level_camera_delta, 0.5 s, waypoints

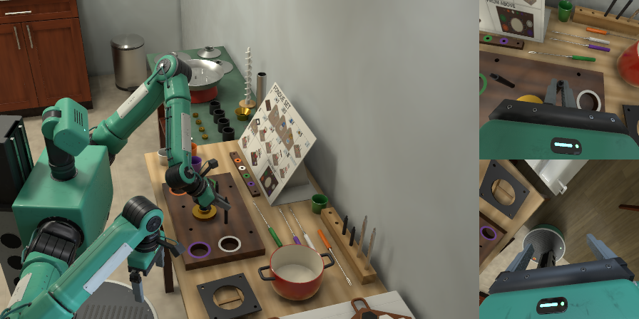R -204 1054 960, 0 100 0, -29 0 -96, 110. L -26 1200 1419, 67 71 20, 28 0 -96, 11. Base. Camera 1309, 1 58 81, 100 -2 0

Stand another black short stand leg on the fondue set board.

R500500500 L500513500500500500489 B500500500
